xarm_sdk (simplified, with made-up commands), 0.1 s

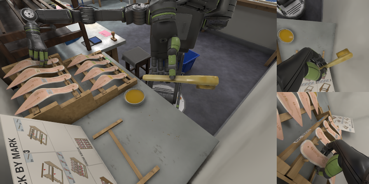R 456 -672 954, 38 -26 -89, 52 85 -2, 43, tips 17 17 124, 22 74 126, 3 75 125, -10 40 66, -22 39 59. L 652 5 1156, 92 18 -36, 38 -12 92, 3, tips 15 -41 122, 21 -57 126, 4 -60 125, -12 -61 120, -27 -64 109. Base. Camera 924 -16 1387, -65 -16 -75, -23 97 -1
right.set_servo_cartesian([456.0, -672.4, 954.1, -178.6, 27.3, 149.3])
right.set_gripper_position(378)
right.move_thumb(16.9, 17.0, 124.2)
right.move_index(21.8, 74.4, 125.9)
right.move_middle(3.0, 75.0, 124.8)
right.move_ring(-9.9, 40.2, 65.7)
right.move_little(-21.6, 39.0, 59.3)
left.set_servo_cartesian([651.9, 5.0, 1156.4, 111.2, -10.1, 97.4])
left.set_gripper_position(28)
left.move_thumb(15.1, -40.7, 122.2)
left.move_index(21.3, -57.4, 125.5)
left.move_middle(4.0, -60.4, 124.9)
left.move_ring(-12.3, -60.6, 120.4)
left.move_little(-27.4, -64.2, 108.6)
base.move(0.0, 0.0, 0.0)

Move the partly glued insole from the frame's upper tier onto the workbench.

right.set_servo_cartesian([456.1, -672.4, 954.3, -178.6, 27.4, 149.3])
right.set_gripper_position(247)
right.move_thumb(16.6, 27.5, 122.6)
right.move_index(21.7, 69.6, 125.1)
right.move_middle(3.4, 66.9, 122.8)
right.move_ring(-9.9, 40.2, 65.6)
right.move_little(-21.4, 39.0, 59.2)
left.set_servo_cartesian([651.7, 5.1, 1156.5, 111.2, -10.1, 97.4])
left.set_gripper_position(0)
left.move_thumb(17.9, -58.9, 114.4)
left.move_index(19.5, -42.8, 119.9)
left.move_middle(4.1, -59.3, 124.4)
left.move_ring(-11.8, -56.8, 119.0)
left.move_little(-27.5, -64.1, 108.6)
